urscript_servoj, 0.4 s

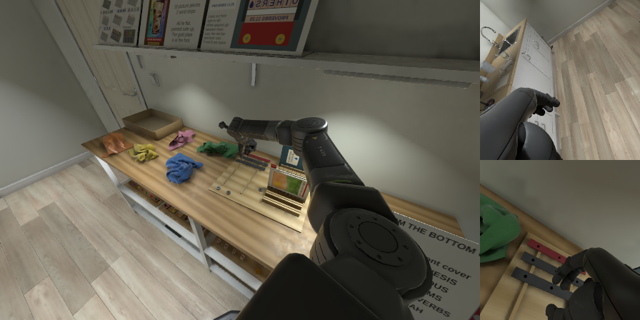R joints 87 56 -103 63 62 -74 97, 544 -550 108, 3 8 -100, 18 -98 -8, 28, tips 15 26 124, 23 68 125, 7 68 125, -10 40 66, -21 39 60. L joints 100 94 -62 141 83 -105 70, 277 381 344, 0 0 -100, -87 -50 0, 96, tips 15 12 123, 21 -106 124, 4 -106 125, -13 -107 122, -28 -104 102. Torso joints 379. Base. Head -43 39. Camera 54 -59 623, 57 -53 -62, -68 -73 0
servoj([1.5153, 0.9691, -1.7941, 1.1001, 1.0737, -1.2911, 1.6940]) # right
rq_move(182) # right
set_thumb([0.015, 0.026, 0.124]) # right
set_index([0.023, 0.068, 0.125]) # right
set_middle([0.007, 0.068, 0.125]) # right
set_ring([-0.010, 0.040, 0.066]) # right
set_little([-0.021, 0.039, 0.060]) # right
servoj([1.7480, 1.6461, -1.0750, 2.4665, 1.4488, -1.8298, 1.2299]) # left
rq_move(0) # left
set_thumb([0.015, 0.012, 0.123]) # left
set_index([0.021, -0.106, 0.124]) # left
set_middle([0.004, -0.106, 0.125]) # left
set_ring([-0.013, -0.107, 0.122]) # left
set_little([-0.028, -0.104, 0.102]) # left
set_torso([0.379])
set_base([0.000, 0.000, 0.0000])
set_head([-0.7533, 0.6726])

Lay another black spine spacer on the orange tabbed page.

servoj([1.4044, 0.9678, -1.8167, 1.0175, 0.9949, -1.1112, 1.6017]) # right
rq_move(181) # right
set_index([0.023, 0.069, 0.125]) # right
set_middle([0.006, 0.068, 0.125]) # right
set_head([-0.7506, 0.6718])
